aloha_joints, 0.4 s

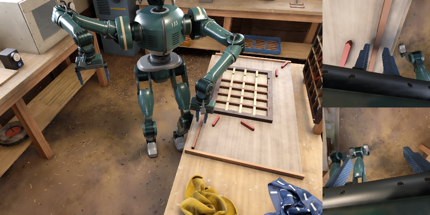R joints -8 119 17 109 -61 87 -155, 370 -388 1071, 0 0 -100, 0 -100 0, 110. L joints 91 20 -107 74 -85 74 22, 537 93 849, 1 0 -100, -53 -85 0, 28. Torso joints 359. Base. Camera 1356 -236 1715, -74 12 -67, 20 98 -5
[1.592, 0.342, -1.862, 1.297, -1.478, 1.300, 0.387, 0.25, -0.143, 2.069, 0.295, 1.909, -1.065, 1.524, -2.704, 1.00, 0.359, 0.000, 0.000, 0.000]

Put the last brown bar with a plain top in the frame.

[1.554, 0.332, -1.875, 1.276, -1.500, 1.265, 0.383, 0.25, -0.143, 2.069, 0.295, 1.909, -1.065, 1.524, -2.704, 1.00, 0.359, 0.000, 0.000, 0.000]
